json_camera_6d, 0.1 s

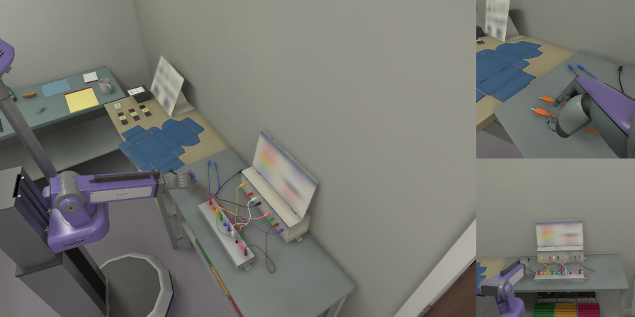R -311 123 1812, -48 39 78, 61 -50 62, 7, tips 15 29 122, 15 66 123, 7 36 87, -8 31 78, -18 32 70. Base. Camera 1392, -3 -71 -70
{"arm": {"position": [-0.311, 0.123, 1.812], "rotation": [-0.633, -0.774, 0.000, 0.606, -0.495, 0.622], "gripper": 0.007, "thumb": [0.015, 0.029, 0.122], "index": [0.015, 0.066, 0.123], "middle": [0.007, 0.036, 0.087], "ring": [-0.008, 0.031, 0.078], "little": [-0.018, 0.032, 0.070]}, "base": [0.000, 0.000, 0.000]}

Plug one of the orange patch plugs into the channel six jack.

{"arm": {"position": [-0.314, 0.123, 1.814], "rotation": [-0.633, -0.774, 0.000, 0.606, -0.495, 0.623], "gripper": 0.008, "thumb": [0.015, 0.029, 0.122], "index": [0.015, 0.066, 0.123], "middle": [0.007, 0.036, 0.087], "ring": [-0.008, 0.031, 0.078], "little": [-0.018, 0.032, 0.070]}, "base": [0.000, 0.000, 0.000]}
